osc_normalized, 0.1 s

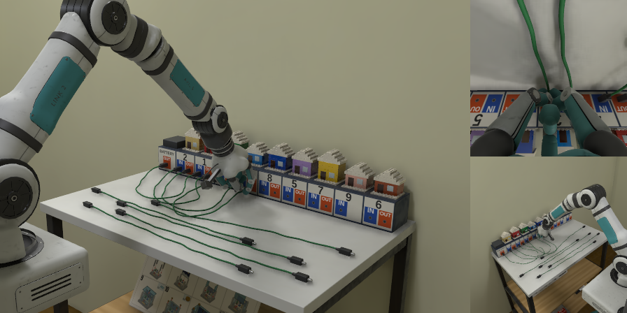R 754 22 26, 53 0 -85, 69 59 43, 15, tips 0 14 125, -14 9 108, 7 6 146, 15 -19 82, -7 -5 146. Base. Camera -357 -831 504, 76 60 -27, 62 -78 2

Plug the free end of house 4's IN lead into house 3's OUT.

[0.000, 0.000, 0.000, 0.000, 0.000, 0.000, 0.66, 0.000, 0.000, 0.000, 0.000, 0.000, 0.000, -0.050, -0.015, -0.040, 0.000, 0.000, 0.000, 0.029, 0.041, -0.038, 0.000, 0.000, 0.000]
